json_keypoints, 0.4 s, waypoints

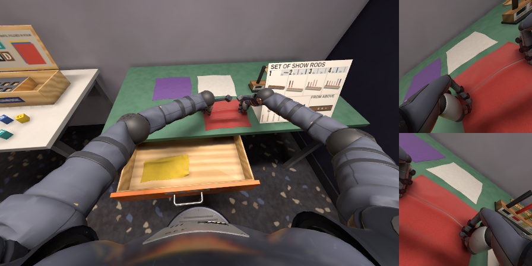R 679 -279 814, 2 9 -100, 100 2 2, 2, tips 13 42 121, 20 47 124, 4 70 123, -13 57 121, -28 59 109. L 675 -88 815, 2 -10 -100, -100 -1 -2, 10, tips 14 -36 124, 22 -47 124, 4 -74 124, -13 -53 122, -28 -55 109. Base. Head -3 54. Camera 122 -4 1381, 58 -3 -81, -5 -100 0
{"right": {"points": [676.6, -289.6, 933.5, 667.7, -278.7, 813.8, 689.3, -278.4, 814.2], "thumb": [12.6, 42.1, 120.8], "index": [20.3, 47.0, 124.5], "middle": [3.9, 70.2, 123.5], "ring": [-12.5, 56.9, 121.3], "little": [-27.6, 58.8, 109.3]}, "left": {"points": [672.4, -77.0, 934.0, 659.6, -88.6, 814.3, 689.7, -88.3, 814.8], "thumb": [14.4, -35.5, 123.5], "index": [21.5, -46.8, 124.3], "middle": [4.1, -74.4, 124.3], "ring": [-12.7, -53.0, 122.1], "little": [-27.7, -54.7, 109.3]}, "base": [0.0, 0.0, 0.000], "head": [-0.053, 0.947]}

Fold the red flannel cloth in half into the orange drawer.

{"right": {"points": [676.8, -289.7, 933.4, 668.7, -278.8, 813.7, 688.7, -278.4, 814.1], "thumb": [18.0, 60.1, 113.8], "index": [19.1, 32.7, 117.1], "middle": [3.8, 65.8, 123.1], "ring": [-12.5, 54.0, 121.2], "little": [-27.7, 56.5, 109.2]}, "left": {"points": [673.2, -77.2, 933.2, 665.4, -88.8, 813.6, 685.4, -88.5, 814.0], "thumb": [15.4, -41.4, 124.4], "index": [21.5, -46.2, 124.0], "middle": [4.1, -77.4, 125.0], "ring": [-12.7, -47.5, 121.6], "little": [-27.7, -49.7, 109.3]}}
